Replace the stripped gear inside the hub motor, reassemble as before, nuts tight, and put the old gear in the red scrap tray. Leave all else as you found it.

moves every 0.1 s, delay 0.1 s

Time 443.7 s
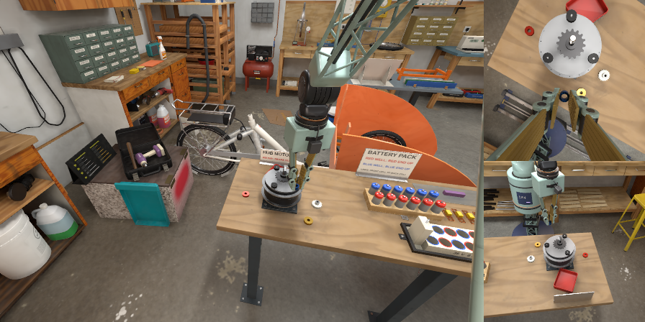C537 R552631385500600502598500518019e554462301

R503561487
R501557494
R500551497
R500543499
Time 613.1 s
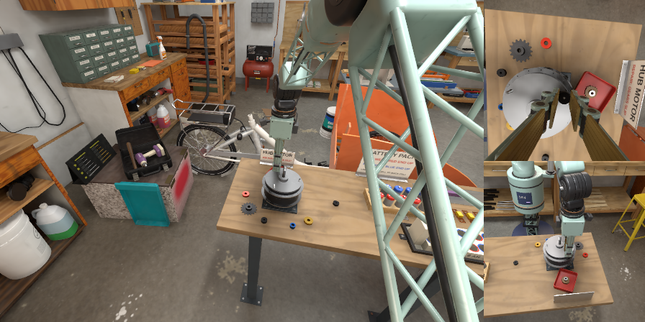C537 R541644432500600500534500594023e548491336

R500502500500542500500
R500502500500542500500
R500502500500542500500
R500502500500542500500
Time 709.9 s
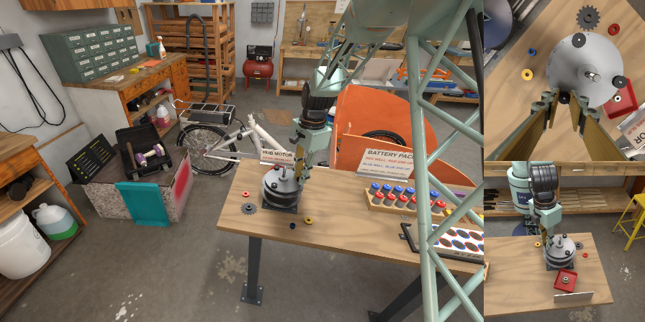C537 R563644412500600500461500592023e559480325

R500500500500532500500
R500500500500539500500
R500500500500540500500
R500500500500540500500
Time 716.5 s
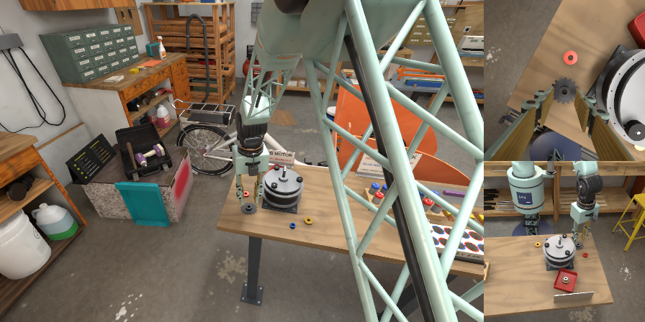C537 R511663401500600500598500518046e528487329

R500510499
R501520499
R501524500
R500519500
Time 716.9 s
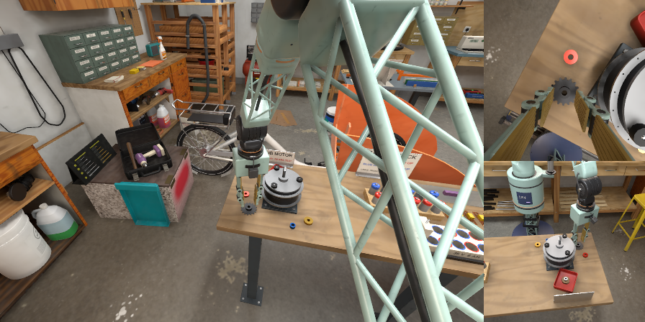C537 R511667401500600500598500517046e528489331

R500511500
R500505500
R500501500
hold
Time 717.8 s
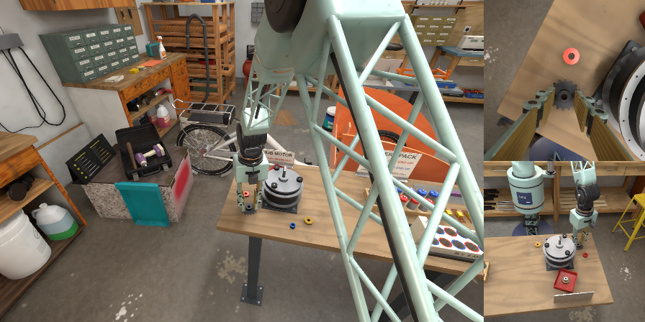C537 R511673401500600500599500517035e527493334

R500500500500500500471
hold
hold
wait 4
R500486500
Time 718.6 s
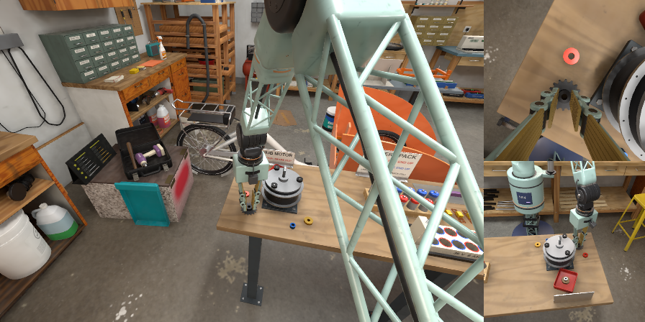C537 R511673401500600500599500517025e527493334

R500470500
R501451500
R501442501
R505436502
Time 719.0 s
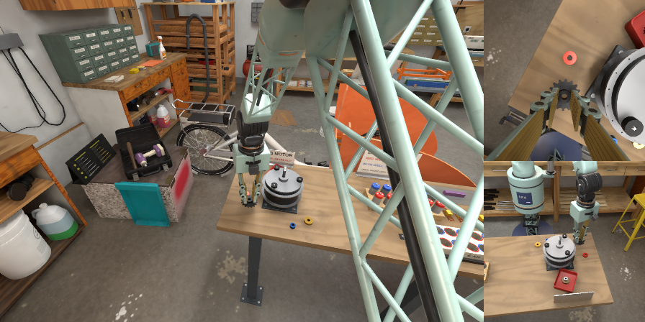C537 R511658401500600501598500517025e529486327

R511436504
R523442509
R535449515
R547460520
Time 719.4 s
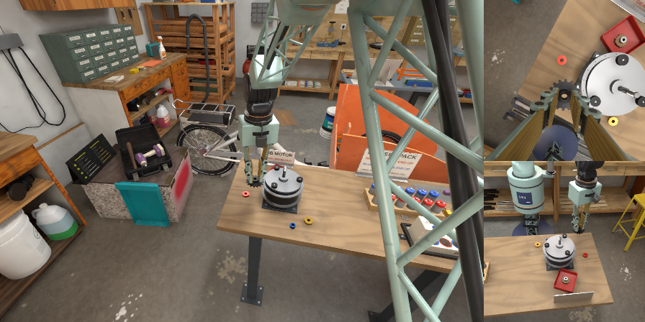C537 R520629405500600500598500517025e537472313

R553471523
R554483522
R549491519
R533503514
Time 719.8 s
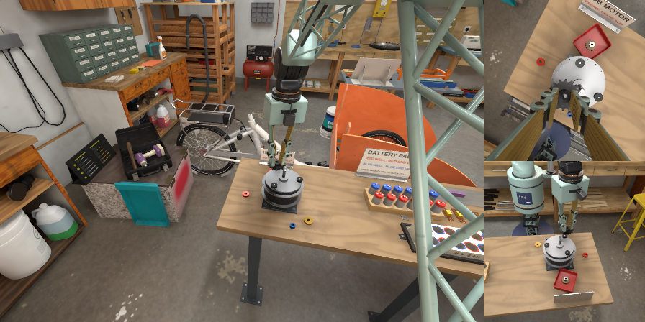C537 R539620413498600499598502517025e547472314

R517511508
R506511503
R502504500
hold
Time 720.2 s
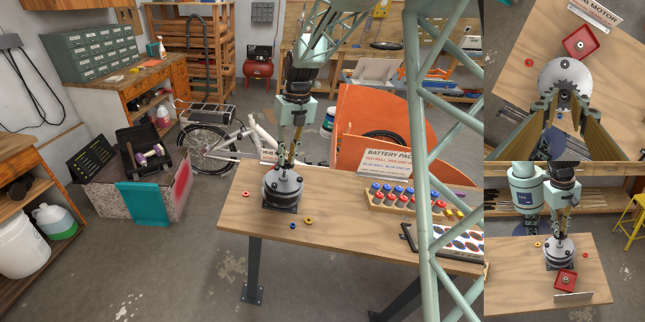C537 R547623416500600499598500517025e551474317

hold
R500502501
R501505501
R501508501
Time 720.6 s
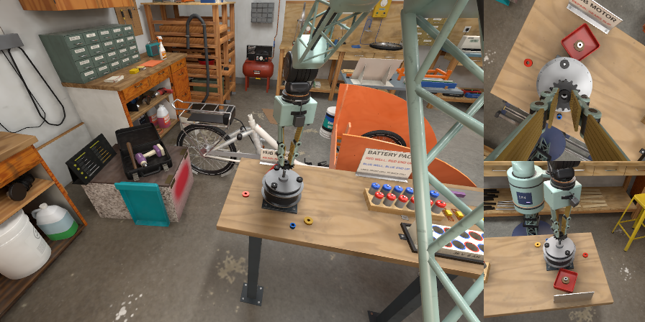C537 R547624416500600500598500517025e551474318

R500509500
R500506500
R500503500
hold
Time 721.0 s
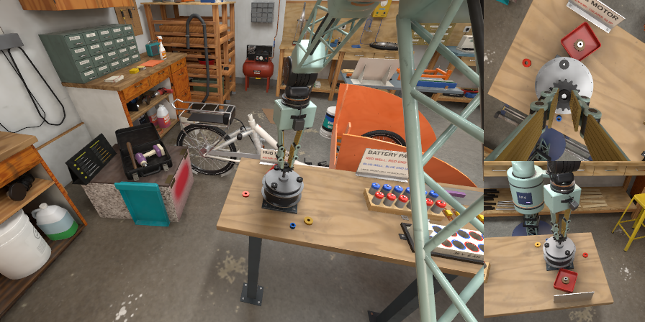C537 R547627416500600500598500517025e551475319

hold
R500511500
R500521500
R500527500
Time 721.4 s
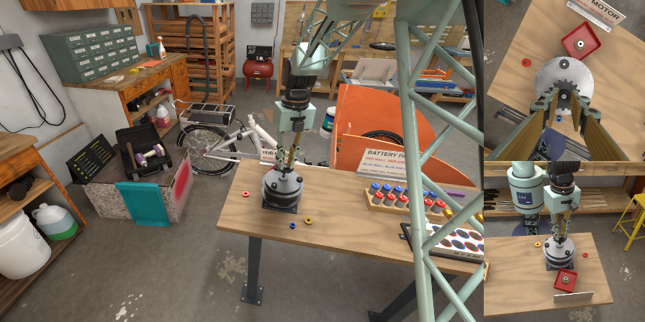C537 R547630416500600500599500517025e551476320

R500523499
R500517500
R500511500
hold
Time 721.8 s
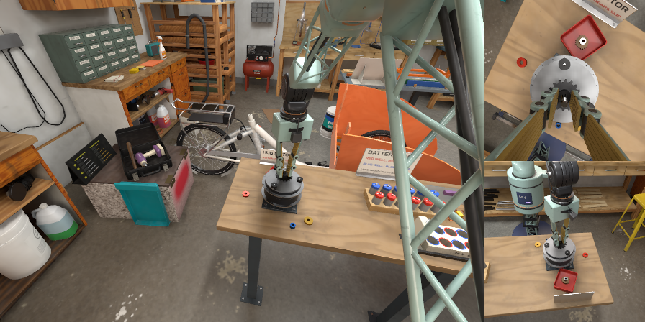C537 R547639416500600499598500517025e551480324

R500501500
hold
hold
R500501500500500500517
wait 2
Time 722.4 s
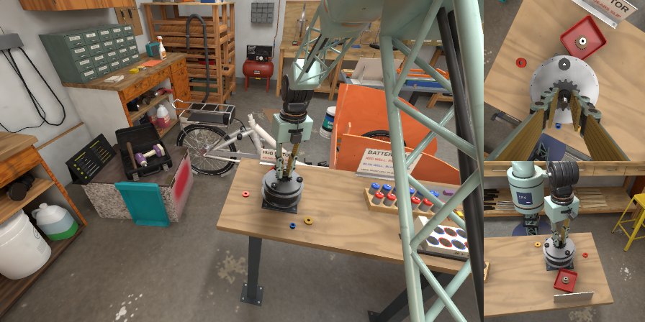C537 R547640416500600500599500517025e550480325

hold
hold
hold
R500493500
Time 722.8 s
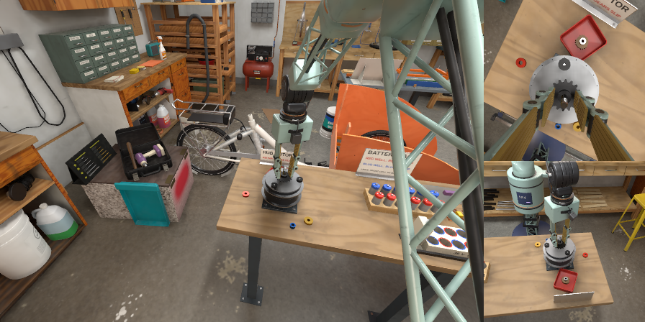C537 R547640416500600500599500517042e550480325

R500481500
R500468500
R500461500
R501463496499500500497
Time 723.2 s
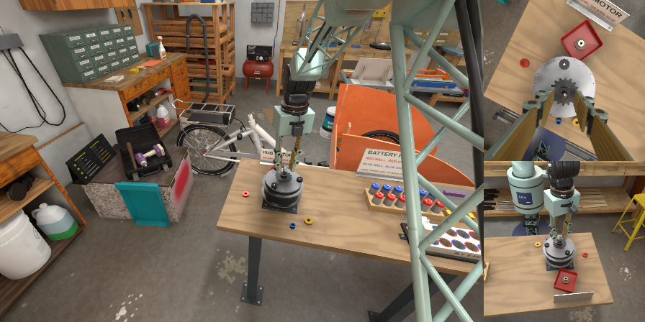C537 R547630416500600501599500517042e551477321

R502469489
R504477477
R507482460
R510489448
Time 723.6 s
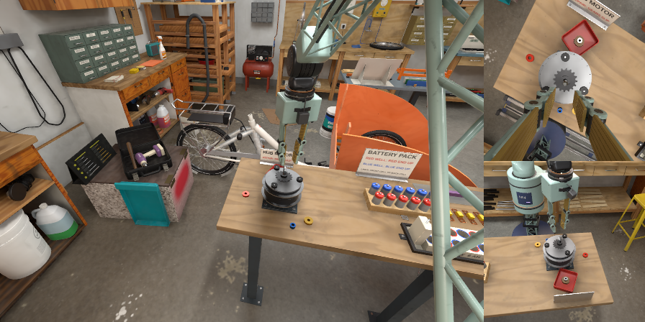C537 R548618408500600500599500517039e552470312

R511498443
R509512448499500500500
R507528457
R505543470
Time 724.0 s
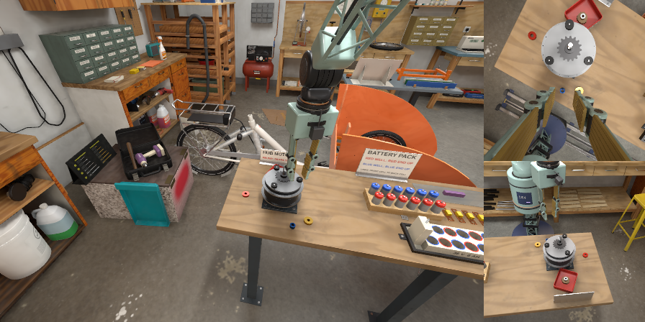C537 R552619386500600502599500517039e554459295

R503554482
R502558490
R501560495
R501555498
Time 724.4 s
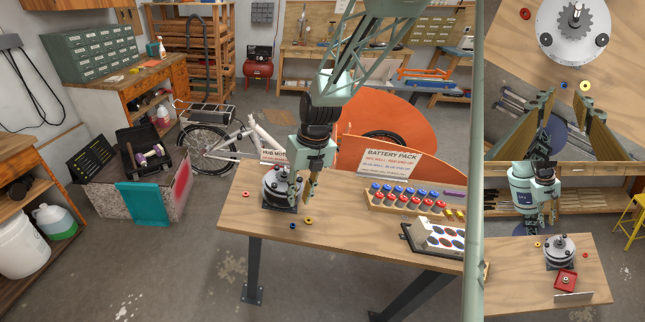C537 R553643378500600500599500517039e554464303

R500548499
R500536499
R500523500
R500512500
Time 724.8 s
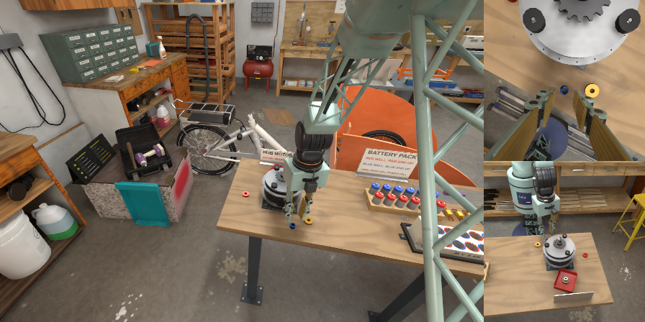C537 R553662378500600499599500517039e554475318

hold
hold
hold
hold
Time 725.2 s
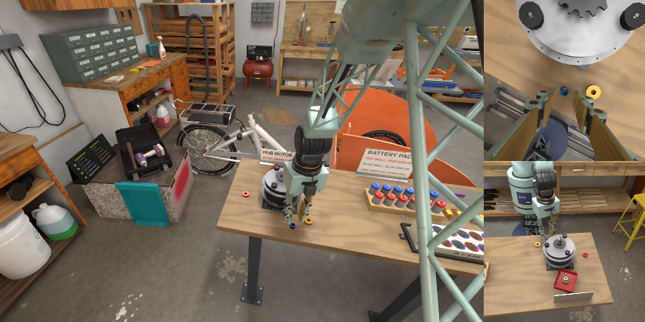C537 R553664378500600500599500517039e554476320

R500510500
R500520500
R500524501
R500520500
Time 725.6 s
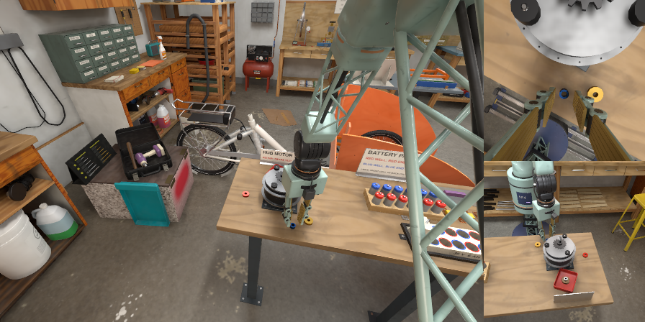C537 R553669378500600500599500517039e554479323

R500512500
hold
R500500499
R500500500500500500461
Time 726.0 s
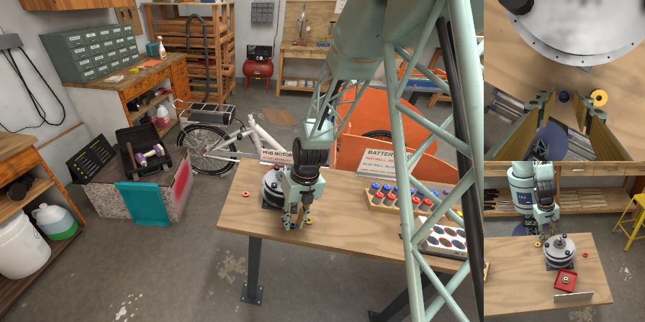C537 R553674378500600500599500517039e554483327

hold
hold
hold
hold
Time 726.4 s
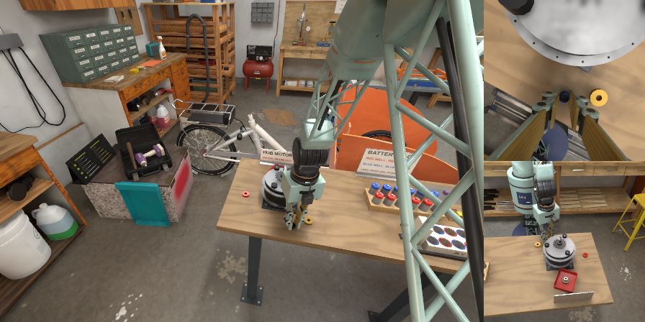C537 R553674378500600500599500517020e554483327

hold
hold
hold
R500485500
R500467500
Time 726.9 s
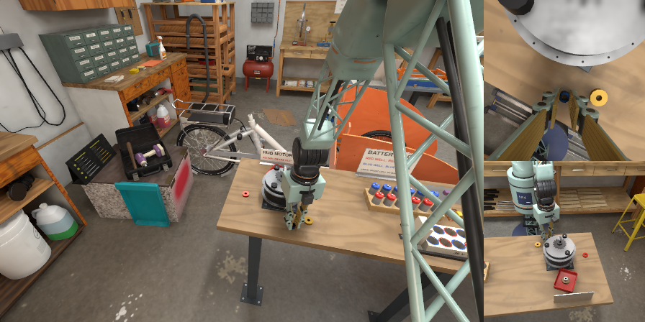C537 R553673378500600500599500517019e554483327

R500451500
R500445503
R499440506
R498438511
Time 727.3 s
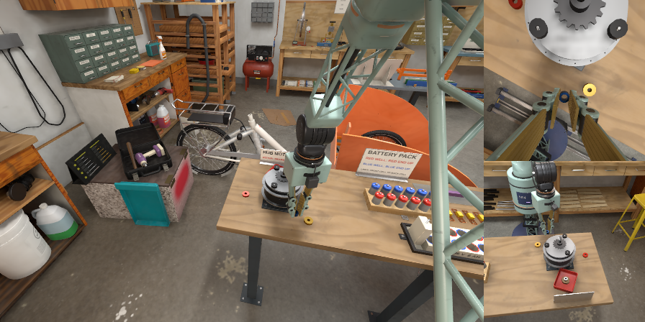C537 R553652379500600501599500517019e554471314

R496443521
R494447531
R492459544
R490470553
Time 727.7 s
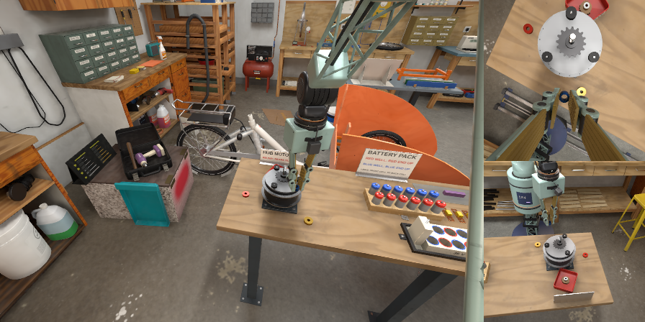C537 R551627389500600500599500517019e554463302

R489484558
R489494555
R492506541
R496512525
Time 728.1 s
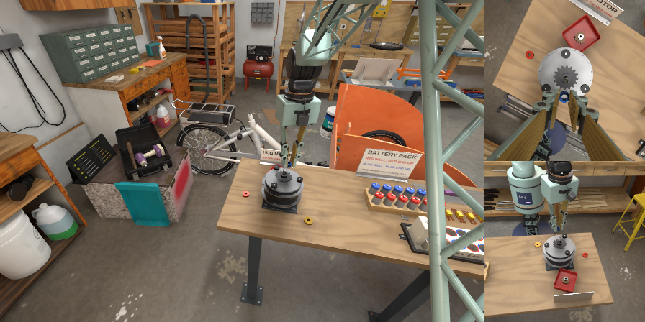C537 R547621412501600497599500517019e551471313

R498509511
R499504504
hold
hold
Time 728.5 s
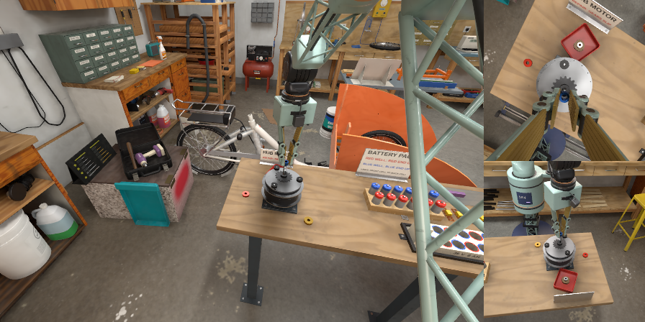C537 R546624416500600500599500517019e551475318

hold
R500503500
R500506499
R500509499
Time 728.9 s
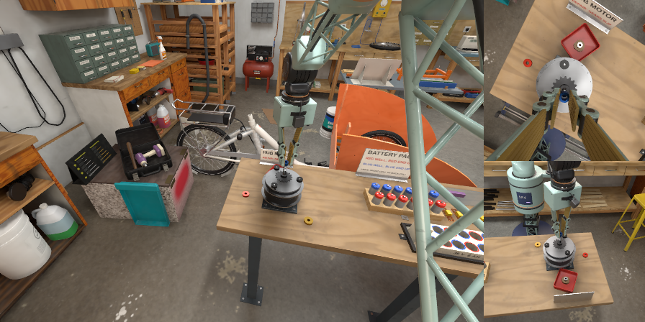C537 R546625416500600500599500517019e551475318

R500509500
R500506500
R500502500
hold
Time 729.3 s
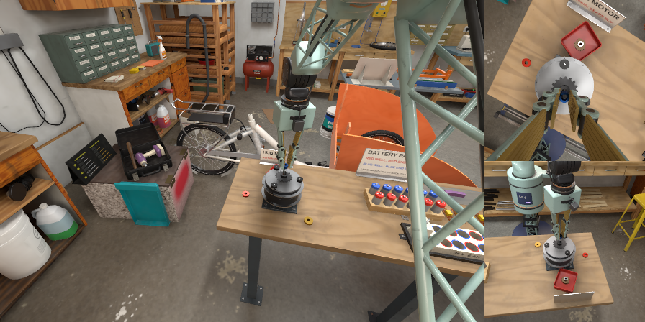C537 R546628416500600500599500517019e551476319

hold
R500508500
R500515500
R500519500
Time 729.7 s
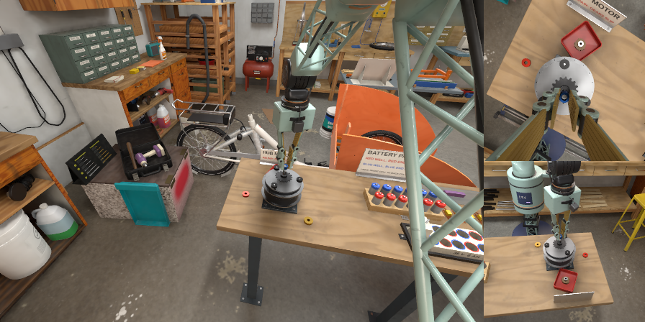C537 R546630416500600500599500517019e551476320

R500516499
R500513500
R500510500
hold
